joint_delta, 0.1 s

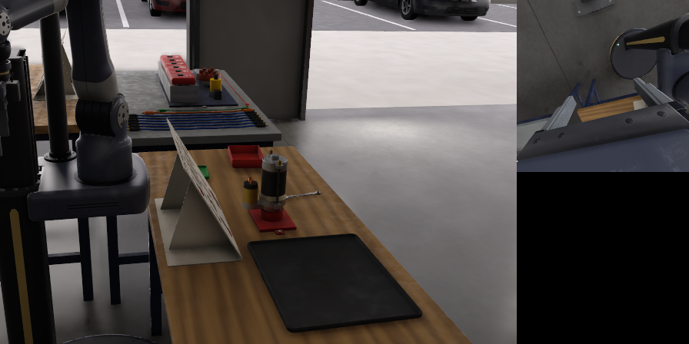R joints 120 17 81 0 82 -120, -141 -355 395, 0 0 -100, 0 100 0, 110. Torso joints 587. Base. Camera 34 -1548 783, 26 89 -36, 96 -26 4

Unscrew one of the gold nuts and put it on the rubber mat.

R501499501500500499500 B505491496
